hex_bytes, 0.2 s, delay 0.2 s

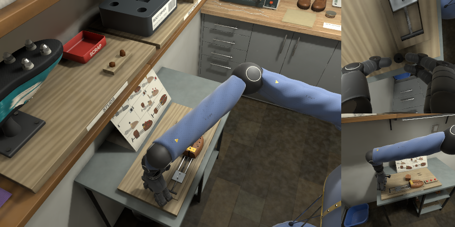R -93 1100 514, -1 100 0, 66 1 -75, 29, tips 0 -26 159, 15 25 160, -15 25 160. Base. Camera 1150, -2 74 67, 100 3 0

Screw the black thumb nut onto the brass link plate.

801802858800800800DFE80084F7FF8007C58018007BF801800800800
